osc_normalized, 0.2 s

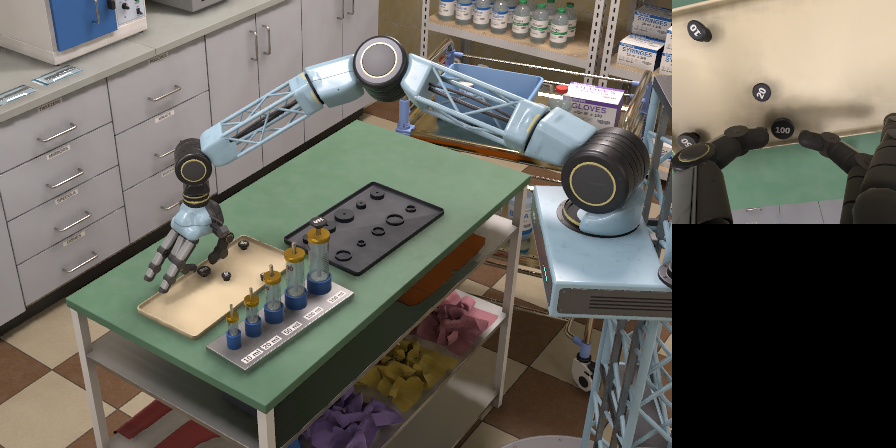R 909 -160 31, 0 0 -100, 70 72 0, 35, tips 0 -30 158, 30 125 157, 0 28 160, -30 125 156. Camera 464 1643 1300, 6 -84 -53, -100 -7 0

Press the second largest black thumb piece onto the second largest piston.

[-0.001, -0.002, -0.056, 0.000, 0.000, 0.000, 0.54, 0.000, 0.000, 0.000, 0.000, 0.000, 0.000, 0.000, 0.000, 0.000, 0.000, 0.000, 0.000]
